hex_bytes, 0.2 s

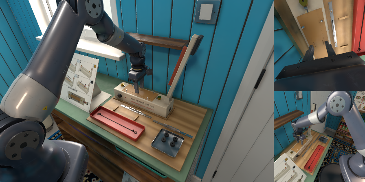R -15 492 697, 0 100 1, -55 0 -83, 41. Base. Camera 600, -3 59 81, 100 6 0

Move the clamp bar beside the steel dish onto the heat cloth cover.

87A8C676F800800800A12800800800
